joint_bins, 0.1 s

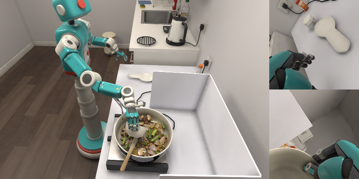R joints 53 40 -22 41 -34 -60 80, 416 -507 238, 12 -64 -76, 22 -73 65, 0, tips 11 26 82, 14 33 83, 2 32 82, -8 28 79, -17 30 72. L joints -19 44 1 128 24 -64 28, 269 221 115, 0 0 -100, -100 0 0, 63, tips 10 8 81, 14 -69 82, 3 -70 83, -8 -70 80, -19 -69 68. Torso joints 432. Camera 424 -909 813, -3 75 -66, 100 5 1

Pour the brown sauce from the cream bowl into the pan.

126 128 127 131 126 127 128 0 128 128 128 128 128 128 128 128 128 128 128 128 128 128 128 128 128 128 128 128 128 128 255 128 128 128 128 128 128 128 128 128 128 128 128 128 128 128 128
